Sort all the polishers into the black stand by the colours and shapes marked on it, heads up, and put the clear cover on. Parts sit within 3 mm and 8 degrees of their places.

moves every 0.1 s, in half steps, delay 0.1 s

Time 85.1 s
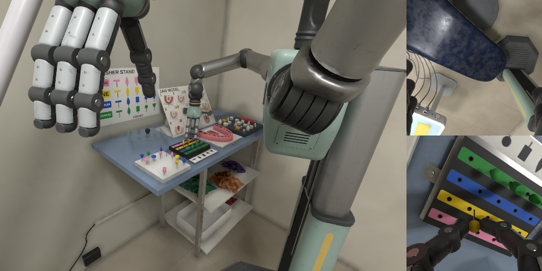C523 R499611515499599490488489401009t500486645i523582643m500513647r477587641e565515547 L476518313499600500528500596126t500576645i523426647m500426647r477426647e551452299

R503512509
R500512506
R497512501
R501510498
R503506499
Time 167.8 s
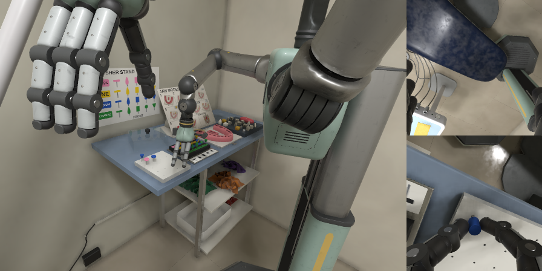C523 R491618459498599489480489403010t500485646i523602629m500513648r477600631e525517525 L476518312499600500528500596126t500576645i523426647m500426647r477426647e551452299

R502484501i500494505r500496503
R502456501t500508497i500494505m500488495r500495504
R502430507i500494505m500489496r500495504
R505418518i500494505r500494505e527446513
R510430541i500494505e544454527
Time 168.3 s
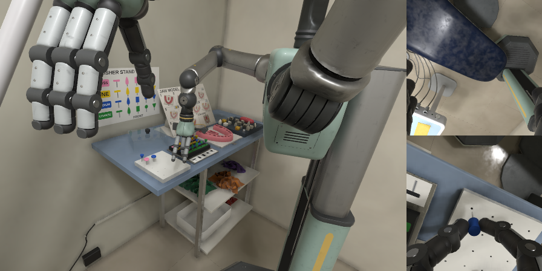C523 R491610460498599489480489403008t500486645i523596635m500512647r477595635e527513526 L476518312499600500528500596126t500576645i523426647m500426647r477426647e551452299

R519456573i500497502r500498502
R522482595500502500500
R525496607
R525498607
R525500605e579510536
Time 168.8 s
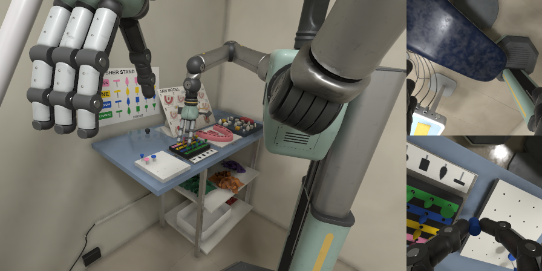C523 R495600479497599489480489403008t500486645i523589640m500512647r477590639e545508538 L476518312499600500528500596126t500576645i523426647m500426647r477426647e551452299

R524510596e571512529
R521530580e549518518
R515544553501502498500
R507546523
R503534505
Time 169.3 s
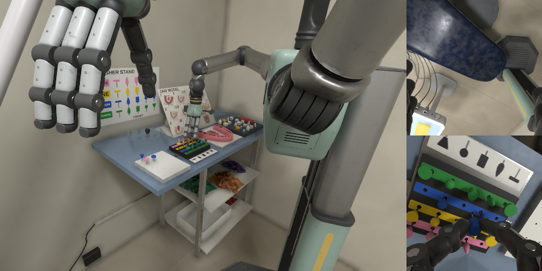C523 R500605502498599489479489403008t500486645i523588640m500512647r477590640e561512545 L477518313499600500528500596126t500576645i523426647m500426647r477426647e551452299

R501514498
R501502498501500503500
R503498499
hold
R503502503
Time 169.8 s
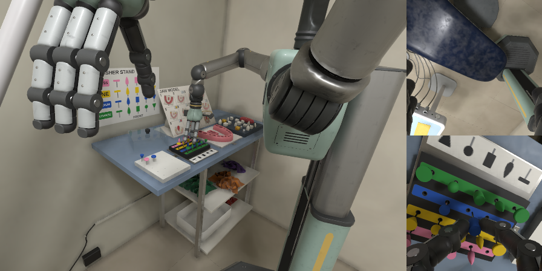C523 R500610503497599490479489403008t500486645i523588640m500512647r477590640e561514545 L477518312499600500528500596126t500576645i523426647m500426647r477426647e551452299

R504508508
R504512508
R501514504
R499512502
R500508500
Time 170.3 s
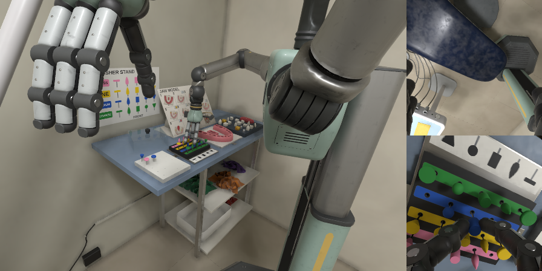C523 R500612504497599490479489403008t500486645i523588640m500512647r477590640e561515546 L476518313499600500528500596126t500576645i523426647m500426647r477426647e551452299

R503504499
R503502499
hold
hold
R500504500
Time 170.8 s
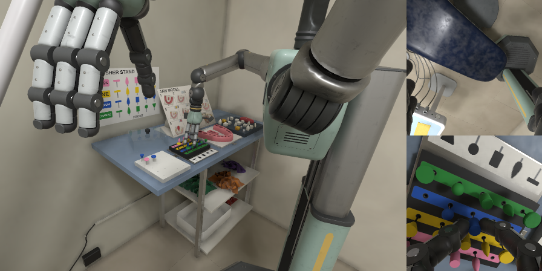C523 R500614504497599490479489403008t500486645i523588640m500512647r477590640e561516546 L477518312499600500528500596126t500576645i523426647m500426647r477426647e551452299

R498512499
R498512499
R500510500
hold
hold
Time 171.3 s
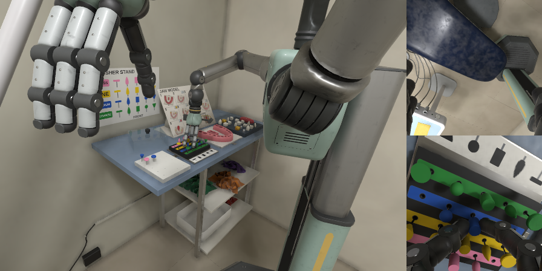C523 R499617504498599490479489403008t500486645i523588640m500512647r477590640e560517545 L476518313499600500528500596126t500576645i523426647m500426647r477426647e551452299

R501498498
hold
hold
hold
hold
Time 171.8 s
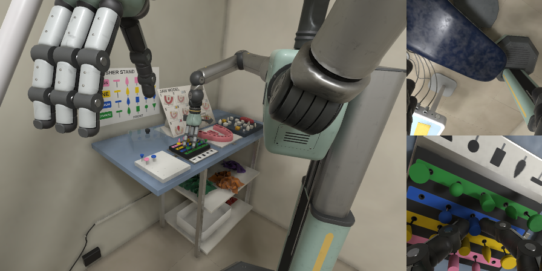C523 R499617504497599490479489403008t500486645i523588640m500512647r477590640e559517545 L477518313499600500528500596126t500576645i523426647m500426647r477426647e551452299

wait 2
Rt500503499i500501499m500494498r500501499
Rt500499500i500501500m500499500r500501500
Rm500501500
Rr500501499
Rt500499500m500501500
Ri500498501m500501500
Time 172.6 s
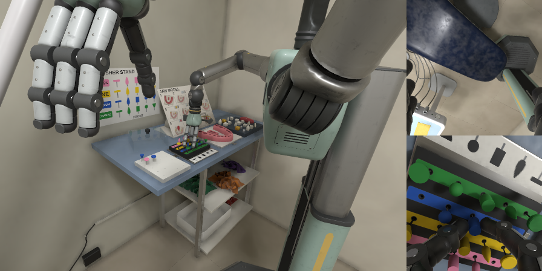C523 R499617504497599490479489403012t500484646i523589640m500514648r477590639e559517545 L476518313499600500528500596126t500576645i523426647m500426647r477426647e551452299

Rt500495499i500499501m500505499r500501500
Rt500494499i500508495m500506499r500507495
Ri500511492m500505499r500509493
Rt500497500i500507495m500502500r500509493
Rt500499500i500504497r500507494
Ri500504497r500505496
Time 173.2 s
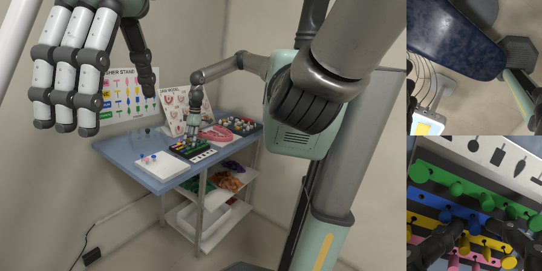C523 R499617504497599490479489403023t500479645i523595635m500520647r477599632e559517545 L476518313499600500528500596126t500576645i523426647m500426647r477426647e551452299

R499484497i500504496
R497456495i500504496r500503497
R481450479i500504496r500502498
R454466454503500499500i500506495e438474478
R434488437r500502498e405478461
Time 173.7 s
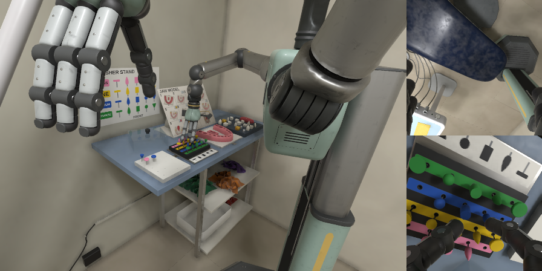C523 R496609501497599490479489403023t500479645i523597634m500520647r477601631e559515545 L477518313499600500528500596126t500576645i523426647m500426647r477426647e551452299

R424500430503498499500e399490453
R426504428e407496449
R430504429502500501500e411498442
R428504429e413500437
R428504429502498501500
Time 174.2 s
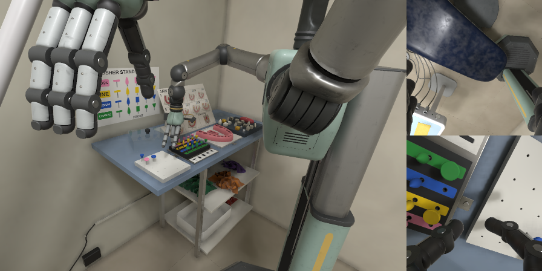C523 R474610480499600492479492403023t500479645i523603629m500520647r477601631e529512528 L476518312499600500528500596126t500576645i523426647m500426647r477426647e551452299

R431504434
R432504436502500501500
R444504446
R459500458501500503500r500503497
R478500476
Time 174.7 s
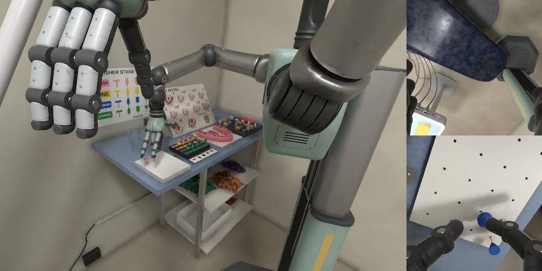C523 R458611465499600494480494402023t500479645i523603629m500520647r477601631e515513513 L476518312499600500528500596126t500576645i523426647m500426647r477426647e551452299

R492498491
hold
hold
hold
hold
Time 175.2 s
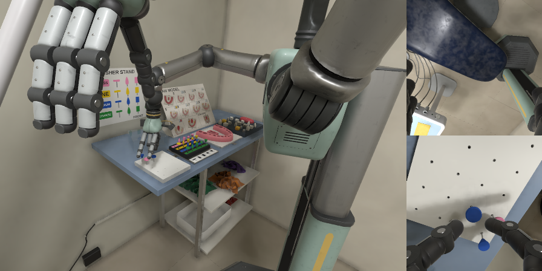C523 R456611463498600494480494402023t500479645i523603629m500520647r477601631e512514510 L477518312499600500528500596126t500576645i523426647m500426647r477426647e551452299

hold
R503500503
hold
hold
hold
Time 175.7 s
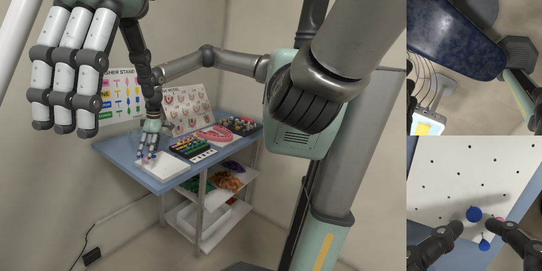C523 R456611463498600494480494402023t500479645i523603629m500520647r477601631e512514510 L476518312499600500528500596126t500576645i523426647m500426647r477426647e551452299

Rt500497500m500503500
Rt500496500m500504500
Rt500496500m500504500
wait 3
R504506501
R504522501
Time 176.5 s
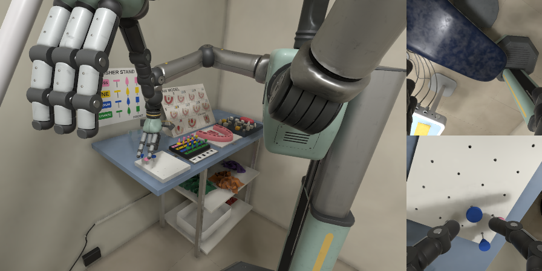C523 R456611463498600494480494402031t500475645i523603629m500524647r477601631e512514510 L476518312499600500528500596126t500576645i523426647m500426647r477426647e551452299

R504530501
R502528501
R502518501
hold
R502500501
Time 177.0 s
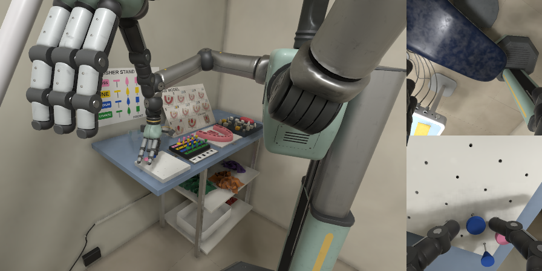C523 R456618463499600494480494402031t500475645i523603629m500524647r477601631e511518509 L476518312499600500528500596126t500576645i523426647m500426647r477426647e551452299

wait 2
Rt500503500m500496500r500502498
Rt500505500m500494500
R504498501
Rt500505500m500494500
Rt500505500m500494500
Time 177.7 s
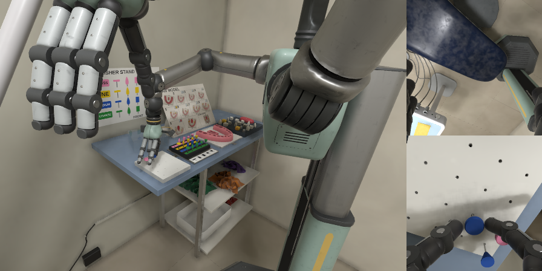C523 R456618463498600494480494402022t500479645i523603629m500519647r477600632e511518509 L476518312499600500528500596126t500576645i523426647m500426647r477426647e551452299

Rt500505500m500494500
Rt500502499m500496498
Rt500504498i500497503m500491496r500499500
R502484501i500494505r500496503
R502458501t500506498i500492506m500490497r500495504e503470499
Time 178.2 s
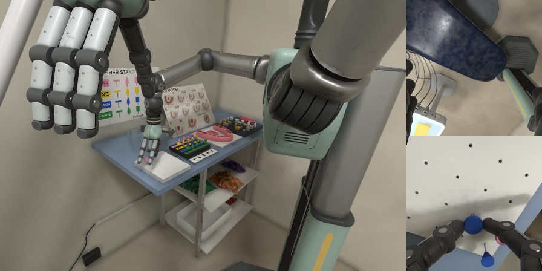C523 R456617463499600494480494402018t500480645i523601630m500516647r477598633e511518509 L476518312499600500528500596126t500576645i523426647m500426647r477426647e551452299

R505434504i500494505m500491497r500497502
R512422510i500494505r500499501
R530432524i500493505
R555454545i500496503r500501499
R572478558
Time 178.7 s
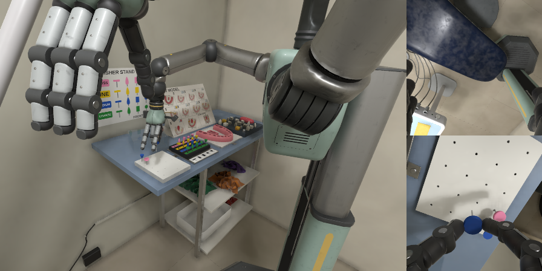C523 R461601467498600494480494402017t500480645i523591639m500515647r477591638e516508513 L476518312499600500528500596126t500576645i523426647m500426647r477426647e551452299

R579490567i500499501
R579496567i500500499r500497502e570494562
R582500566501502498500e574492557
R574510557e565498546
R559532544e548512534
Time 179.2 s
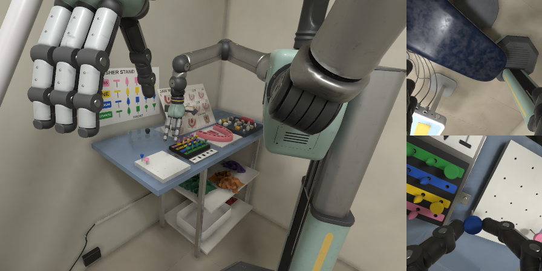C523 R481600484498600494479494402017t500480645i523588641m500515647r477589640e535506531 L477518312499600500528500596126t500576645i523426647m500426647r477426647e551452299

R539544529
R517544514
R503532503
R502514501
R503502499
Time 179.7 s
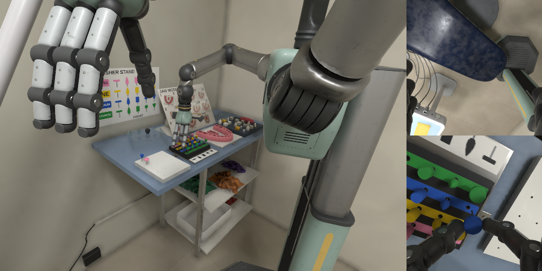C523 R488610490499600494479494402017t500480645i523586642m500515647r477588640e541511537 L476518313499600500528500596126t500576645i523426647m500426647r477426647e551452299

hold
hold
hold
R505506506
R505512510
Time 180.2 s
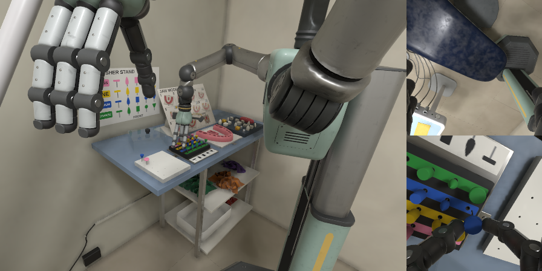C523 R488610490498600494479494402017t500480645i523586642m500515647r477588640e541511537 L477518312499600500528500596126t500576645i523426647m500426647r477426647e551452299

R504514508
R501512504
R499510502
R500506500
R503504499
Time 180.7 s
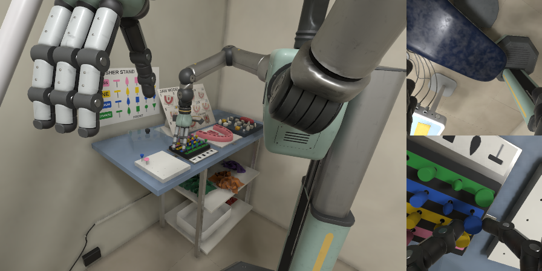C523 R488614491499600494479494402017t500480645i523586642m500515647r477588640e541513537 L476518312499600500528500596126t500576645i523426647m500426647r477426647e551452299

hold
hold
hold
R502504501
R502510501
R501512503
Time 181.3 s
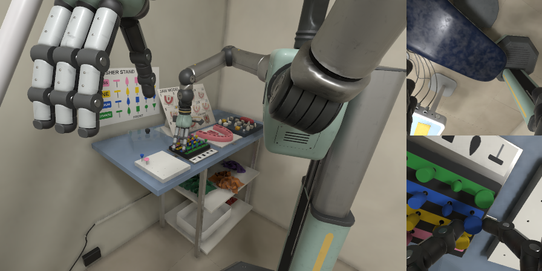C523 R488614491499600494479494402017t500480645i523586642m500515647r477588640e541513537 L477518312499600500528500596126t500576645i523426647m500426647r477426647e551452299

R499510502
hold
R502502501
hold
hold
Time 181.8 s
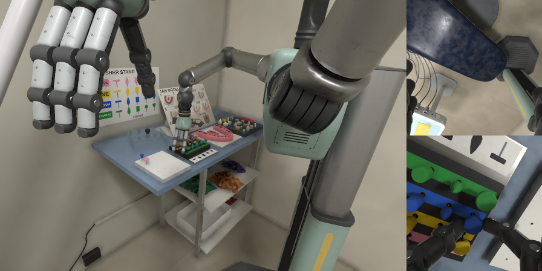C523 R488617491499600494479494402017t500480645i523586642m500515647r477588640e541515537 L476518312499600500528500596126t500576645i523426647m500426647r477426647e551452299

Rt500505499i500504497m500494498
Rt500502500i500501499m500498500
Rt500499500i500501500m500501500
hold
Rt500499500
Rt500499500m500501500
Rt500496500m500503500r500501499
Rt500494500i500506496m500507500r500505496
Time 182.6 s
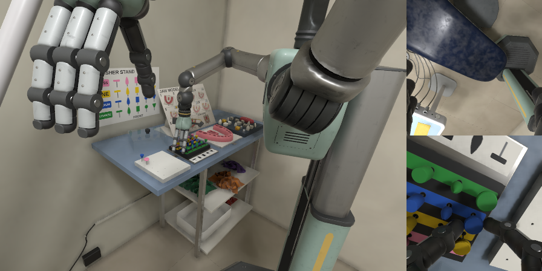C523 R488617491499600494479494402021t500479645i523587642m500518647r477588640e541515537 L476518312499600500528500596126t500576645i523426647m500426647r477426647e551452299

Rt500496500i500511492r500510493
Ri500509493m500504500r500511492
R503494499i500508494r500509493
R499468497i500507494r500505496
R488446490i500506495r500503497
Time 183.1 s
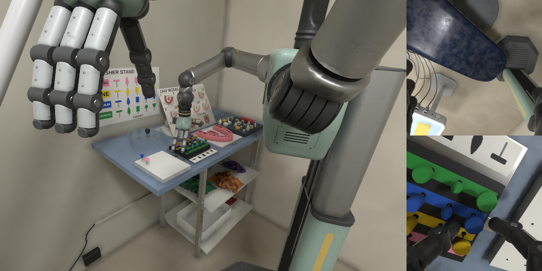C523 R488616491499600494479494402031t500475645i523596634m500524647r477599632e541514537 L476518312499600500528500596126t500576645i523426647m500426647r477426647e551452299

R463456465e461472471
R437480440i500503497r500502498e427482447
R424498428e414496435
R421506425500498500500
R424506428i500503497
